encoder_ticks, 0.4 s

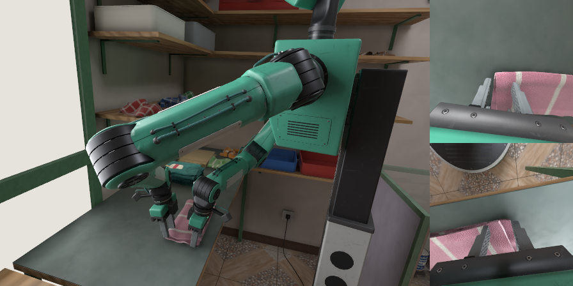R joints 30 -11 -87 77 20 -89 75, 337 213 819, 16 -1 -99, -19 98 -4, 44. L joints 58 50 -102 102 70 -59 -111, 434 245 838, -13 -11 -98, 20 -98 8, 39. Torso joints 822. Base. Camera -29 834 1387, 43 -86 -28, -88 -46 5
2390,1923,1061,2920,2276,1031,2902,44,2712,2613,884,3212,2842,1375,787,39,822,0,0,2048

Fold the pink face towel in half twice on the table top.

2407,1917,1040,2908,2298,1046,2917,38,2711,2613,884,3210,2842,1376,786,39,823,0,0,2048
